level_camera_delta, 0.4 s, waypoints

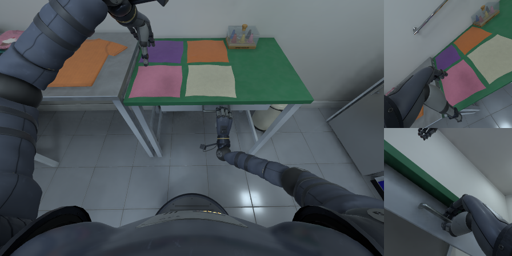R 138 587 482, -1 17 99, 0 -99 17, 9, tips 15 32 124, 21 56 126, 4 56 126, -13 57 122, -28 56 110. L -147 271 480, 0 100 0, 0 0 -100, 96, tips 15 12 123, 21 -106 124, 4 -106 125, -13 -107 122, -28 -104 102. Base. Head 0 57. Camera 1265, 0 84 54, 100 0 0

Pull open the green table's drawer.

R500500500500500500491t504535483i499481491m501490494r501495498l500498500 L500500500 B500500500
